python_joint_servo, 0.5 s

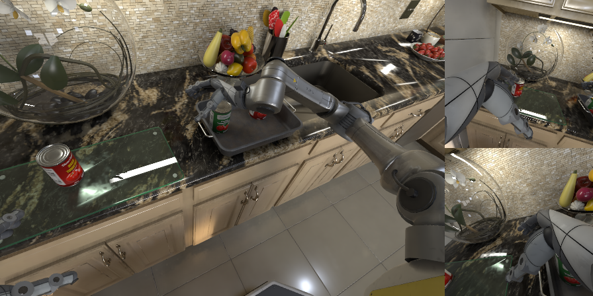R joints 10 67 11 115 -141 62 -82, 637 -445 173, 70 40 -59, 55 -83 9, 95, tips 10 -5 134, 25 107 136, 7 106 135, -11 107 131. L joints 57 46 -28 91 -94 54 -142, 672 37 258, -8 -76 -65, -95 26 -18, 104, tips 9 10 133, 25 -112 135, 6 -113 135, -11 -113 131. Torso joints 726. Camera 431 53 619, 12 -63 -77, -94 -31 11
right.servo_j([0.168, 1.172, 0.185, 2.011, -2.455, 1.090, -1.422])
right.gripper.move(0.095)
right.move_thumb(0.010, -0.005, 0.134)
right.move_index(0.025, 0.107, 0.136)
right.move_middle(0.007, 0.106, 0.135)
right.move_ring(-0.011, 0.107, 0.131)
left.servo_j([0.992, 0.796, -0.495, 1.581, -1.641, 0.939, -2.483])
left.gripper.move(0.104)
left.move_thumb(0.009, 0.010, 0.133)
left.move_index(0.025, -0.112, 0.135)
left.move_middle(0.006, -0.113, 0.135)
left.move_ring(-0.011, -0.113, 0.131)
torso.move(0.726)

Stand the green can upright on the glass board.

right.servo_j([-0.231, 1.190, 0.529, 2.084, -2.406, 1.045, -1.413])
right.move_thumb(0.009, -0.004, 0.134)
right.move_middle(0.007, 0.107, 0.135)
left.servo_j([0.992, 0.795, -0.496, 1.579, -1.641, 0.939, -2.484])
